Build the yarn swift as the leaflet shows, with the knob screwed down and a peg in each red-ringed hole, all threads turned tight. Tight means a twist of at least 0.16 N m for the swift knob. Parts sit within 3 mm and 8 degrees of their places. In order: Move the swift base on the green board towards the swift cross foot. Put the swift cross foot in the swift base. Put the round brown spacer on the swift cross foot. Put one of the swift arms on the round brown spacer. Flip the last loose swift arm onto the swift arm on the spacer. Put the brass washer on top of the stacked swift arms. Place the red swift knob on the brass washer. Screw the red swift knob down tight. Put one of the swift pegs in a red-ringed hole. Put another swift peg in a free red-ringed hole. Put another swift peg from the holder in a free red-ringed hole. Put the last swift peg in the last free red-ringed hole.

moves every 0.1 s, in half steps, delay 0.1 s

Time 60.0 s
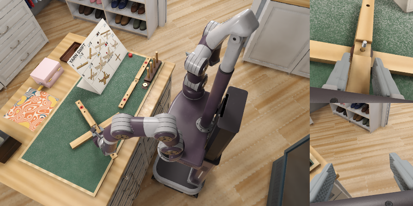C559 R555768510465550579590494544094e563673446 L407788376451559565580500560048e463691337

hold
L502488496
L507472493
L518458504500504500500
L530454534502512500500
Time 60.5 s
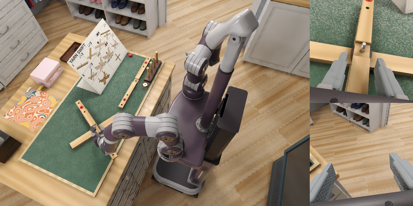C559 R555767510465550579590494544094e563673446 L408785375451559565580501560048e464689337

L542460566502520500500
L549476593500526500500
L551488605500530498500
L553494609502532498500
L553498609502530500500
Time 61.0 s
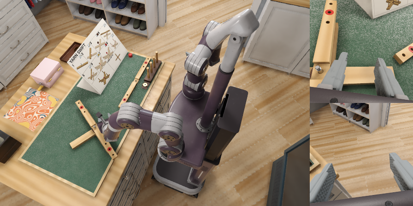C559 R556768510465550579590494544094e563673446 L419778396465559573590500543048e470683345

L553502607502530500500
L555504608502530500500
L555506608502530500500
L555508608502530500500
L555508606502530498500
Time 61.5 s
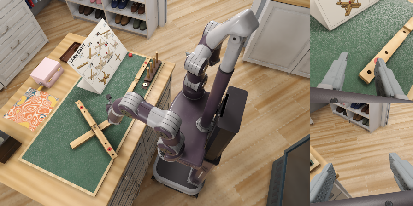C559 R555768510465550579590494544094e563673446 L433779424485559580598500518048e471685358

L555508606502530498500
L555510606500530500500
L554512603500530500500
L554512603502530500500
L554512601502530500500
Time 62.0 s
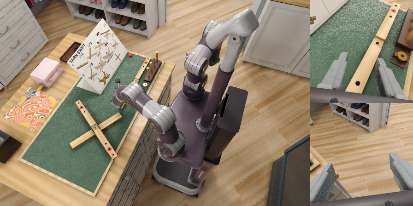C559 R556768510465550579590494544094e563673446 L446782451507559581600500492048e471692374

L556512602502530500500
L554510599502528498500
L552510599502528498500
L544508582502524500500
L533506561502518500500
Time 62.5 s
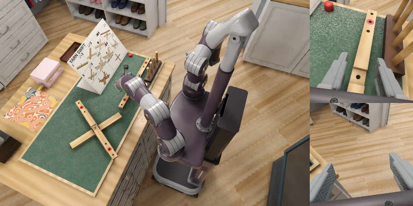C559 R555768510465550579590494544094e563673446 L460786478528558576594499466048e472703391

L522502535502510500500
L510500513
hold
hold
hold
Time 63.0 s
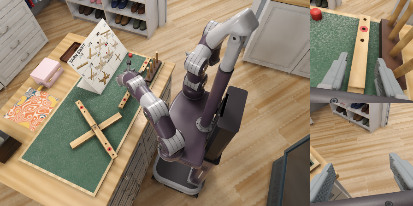C559 R555768510465550579590494544094e563673445 L463787484532558575592500461048e472708396

L500510498502500500500
L499522496
L499534496502500500500
L500538496
L500536496
L500528498
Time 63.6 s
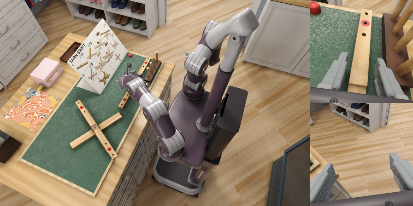C559 R555768510465550579590494544094e563673446 L463793484532557575592500460048e472713397

L500516498
hold
hold
hold
L500498498500500500460
L500498498500500500460
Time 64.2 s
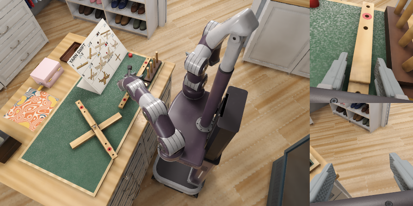C559 R555768510465550579590494544094e563673446 L463797484532557575592500461048e471717398

L500498498500500500460
L502498496500500500490
L502490496502500500490
L502478498502500500490
L500460498
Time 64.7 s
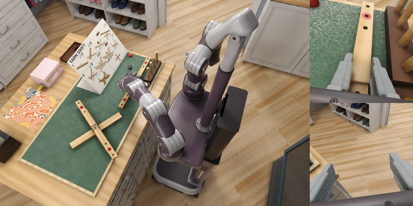C559 R555768510465550579590494544094e563673446 L463797484532557576592500461032e471716397

L500444498
L500438498
L500448498
L500468498
L500486498
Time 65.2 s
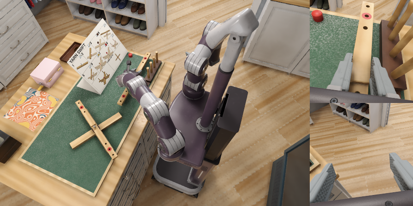C559 R555768510465550579590494544094e563673446 L463785484532557576592501461032e473707395

hold
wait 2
L500496496
L501496494
hold
hold
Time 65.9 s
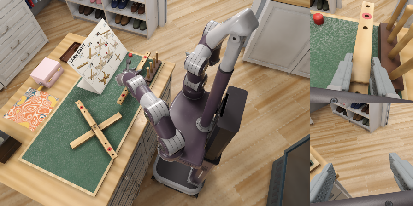C559 R555768510465550579590494544094e563673446 L463784484532557576592501461032e473706395

hold
L500488496503498494500
R499496496500500500460 L501476494505494489500
R491492493498496504460 L499460490510492481500
R479486487495492509475 L499448488515490474500
R462478479490488515500 L498442488520488470500
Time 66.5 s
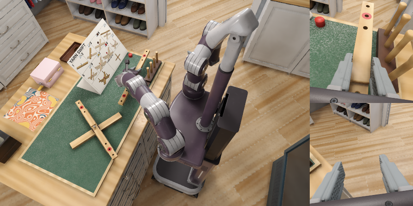C559 R555767509464551578589495544053e563672445 L463779483533551579593495464032e472704393

R447470473485484520500 L498438488520486468500
R439466470483480524500 L496438485520486468500
R437462468483478526500 L498438486520486470500
R435462468482478528500 L498438488520486470500
R435462468482476528500 L496440487518488468500
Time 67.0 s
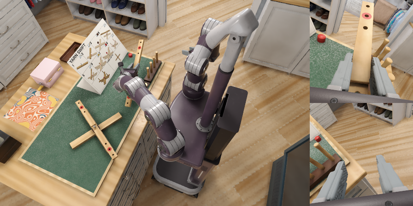C559 R541760503445552565581517556051e559666442 L462764480533526591593474474032e472700388

R436460466482476528500 L494440485520488468500
R436460466483478526500 L496440485520488468500
R436458466483478526500 L496442483520486468500
R438458466482476528500 L494444485520486470500
R440458464482476528500 L494446485520486470500
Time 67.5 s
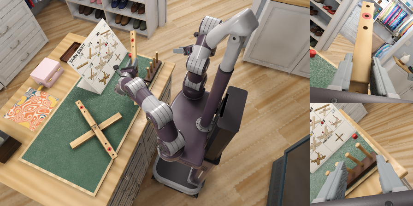C559 R525750495423545545563543564051e556662441 L460749477524501597585452479032e474696384

R438458466482478528500 L494446485520488468500
R438456466482478528500e495500505 L494446483520488468500e510482499
R438456464482478528500 L492446483520486468500
R440456464484478528500 L492448483520486470500
R442454465484478528500 L492452483520486470500
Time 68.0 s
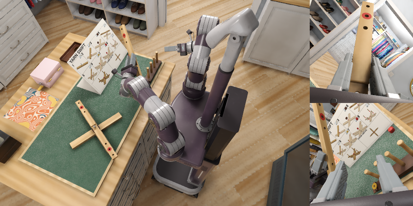C559 R508740487407531522537566565051e553662442 L458735473508479598571433480032e477692383

R442454465482478528500 L492454483520486470500
R442454467482478528500 L492452481520486468500
R442454467482478528500 L492452481520486468500
R444454465482478528500 L492454481522486468500
R444454465482478528500 L490456481522486470500
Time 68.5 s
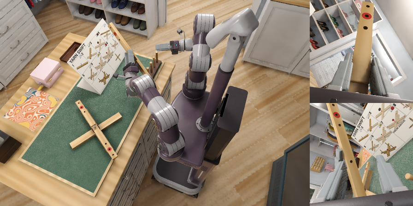C559 R493729479400510500508581557051e549662447 L455723469487463592553419475032e483688382

R444454467482478528500 L490456481520486470500
R447456469482480528500 L492458481520488470500
R451458470485482526500 L492460481520488472500
R463466475487486521500 L494468485515490478500
R476478483492490513500 L497476490510494485500
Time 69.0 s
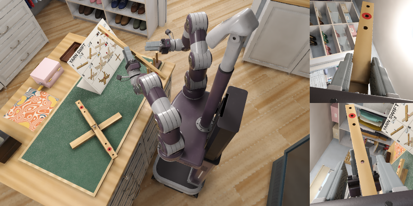C559 R478718471403486482479588543051e542664452 L453713465465454582534412466032e490683381

R489488491495494507500 L499486494505496493500
hold
hold
hold
hold
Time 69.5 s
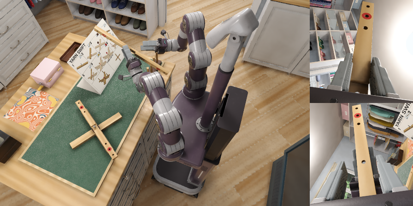C559 R475715470405479478471588538051e539665454 L452710464458454578529412463032e492682380

hold
R503496494
hold
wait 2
R494502485
R485508474498500500500 L502498496502500498500
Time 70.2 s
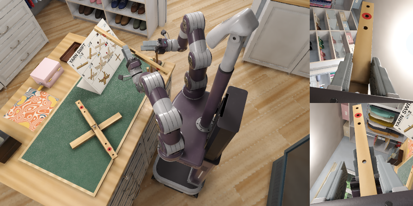C559 R475715469405479478471588538051e539665453 L452710464458454578529412463032e492682380

R480510463
R479510457
R481508459
R486506466500500500500
R493504479
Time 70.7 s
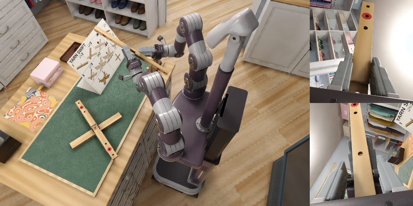C559 R470717460405478478472589537051e536666451 L452710464458453578528412462032e492682381

hold
hold
R502498496500500500460
R500496496500500500460
R500496496500500500460
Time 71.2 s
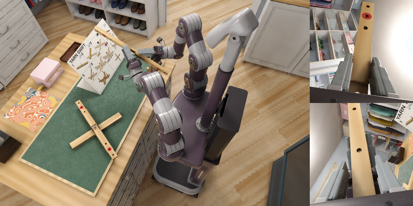C559 R469718459405478479472589537033e535666451 L452710464458453578528412463032e492682381

R500498496500500500490
R500498496500500500490
R500498498500500500490
hold
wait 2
R500498496
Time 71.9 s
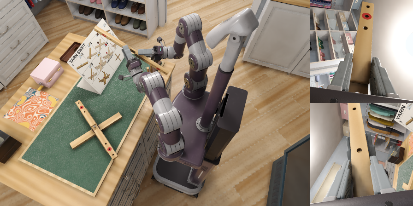C559 R469718459405479479472589537031e535666450 L452710464458454578528412463032e492682381

hold
hold
L500498496500500500516
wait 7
R497500490504498500500 L499500488
R488506480508496499500 L497506473
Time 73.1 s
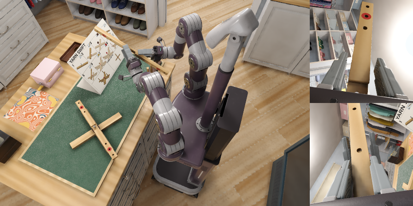C559 R469718459405479479472589537031e535666450 L452710464458454578528412463048e492682381

R474518465516494498500 L490512450498500502500
R460528447527490497500 L481518427493502505500
R452536434531486496500 L474514420485502510500
R446542429533486494500 L471504428478502517500
R444548431535488490500 L472494436473502521500
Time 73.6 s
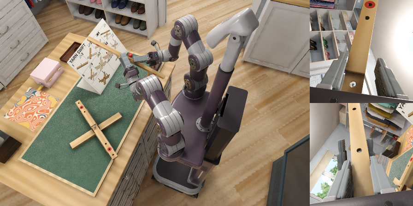C559 R461723448407484467468581549031e529668450 L448715451460458581531410469050e489680373

R444554433536488484500 L473486440471504523500
R446558435536490482490 L474484436471504523500
R446562435537492480490 L474482434473502525500
R443564437537492480490 L474482434473502525506
R445566437535490480490e486500480 L472482436473502525500e509466447
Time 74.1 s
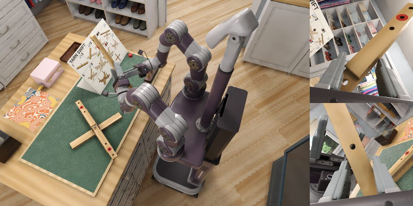C559 R447734430412498452461562568039e518671444 L439717435468477592547412494054e486672358

R446560433534488484472e493504477 L468494436468502518500e508466453
R448556433536488488500 L465500437467502520500e509472459
R457548442531490492500 L470500446472502517500
R478526469517494494500 L483498472485500510500
L497498494494500503500
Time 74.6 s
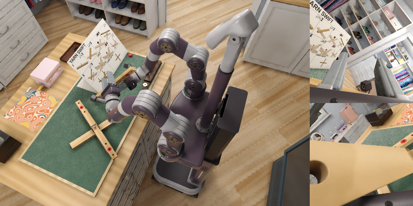C559 R433749414419522446458543580000e510675436 L431715419474495596563424514048e488665346

L504498502
hold
hold
hold
L497506494501500494506
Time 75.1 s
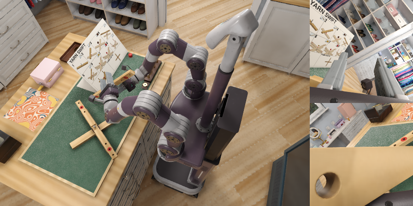C559 R432751413420524446458542581000e510675436 L431715418474498596564425516048e489665345

L493516489502498486500
L484528482503498476500
L479538477504496468500
L475544475505496462500
L473544472505496462500
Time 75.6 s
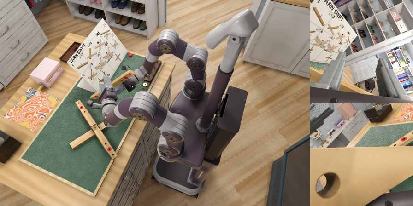C559 R432751413419524446458542581000e510675436 L427720415472500596551415515054e484666346

L473546472505496462500
L477548475505496460500
L478548479505496460500
L480546485505496460500
L483546492505494460500
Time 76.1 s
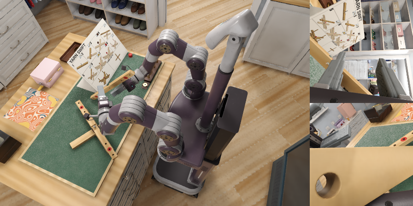C559 R432751413419524446458542581000e510675436 L420733409470506595518402512054e474672345

L486546496505494462500
L490546503505496462500
L491546509505496462500
L494546517505496462500
L497546522505496460500
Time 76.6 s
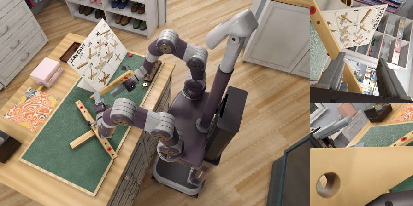C559 R432751413419524446458542581000e510675436 L416745408470512595482402507054e465678346

L499546528505496460500
L502544532505496462500
L504546535505496462500
L503546537505496462500
L503544537505496462500
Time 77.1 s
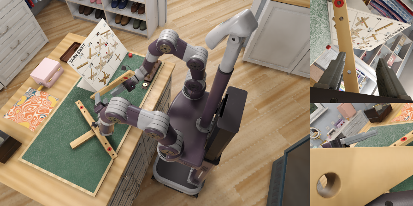C559 R432751413419524446458542581000e510675436 L415758416473518595448414501054e458685353

L504540535502496464500
L505532527501496472500
L504520517502498482500
L503510506
L502502500500500498500
